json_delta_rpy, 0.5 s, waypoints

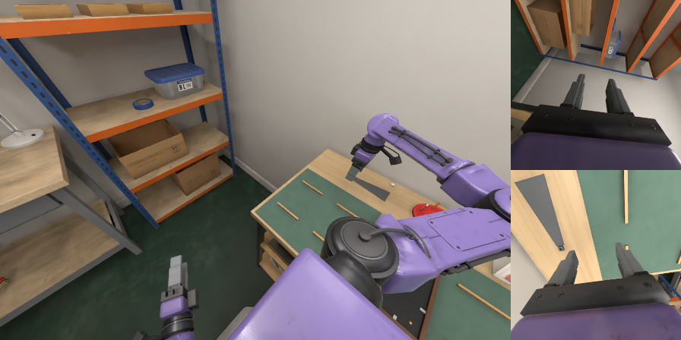R 188 -679 127, 0 1 -100, 1 100 1, 70. L 370 0 89, 90 -42 -8, 8 -3 100, 40. Base. Head -43 45. Camera 113 -56 624, 51 -48 -71, -68 -73 0

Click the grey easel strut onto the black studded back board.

{"right": {"position": {"x": -3.1, "y": -0.7, "z": 0.2}, "rotation": {"roll": 0.0, "pitch": -0.2, "yaw": 0.0}}, "left": {"position": {"x": -2.2, "y": -0.1, "z": 0.9}, "rotation": {"roll": -0.1, "pitch": 0.3, "yaw": 0.4}}, "base": {"forward": 14.4, "left": 0.0, "turn_left": 0.4}}
